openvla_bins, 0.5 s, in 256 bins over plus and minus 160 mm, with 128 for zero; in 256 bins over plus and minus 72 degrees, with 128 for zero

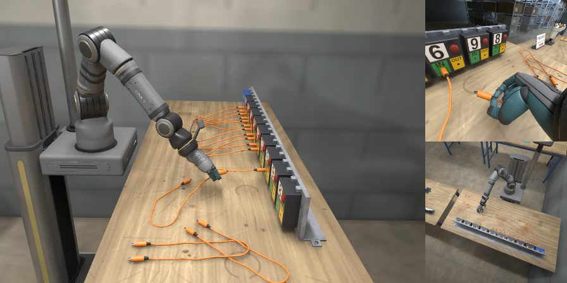R 13 108 1047, 44 59 68, 45 51 -73, 0, tips 15 31 90, 16 47 92, 5 36 56. Base. Camera 1422, 3 -92 -40

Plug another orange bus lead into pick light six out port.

172 130 133 132 159 144 0 129 129 127 128 128 128 128 128 127 128 128 128
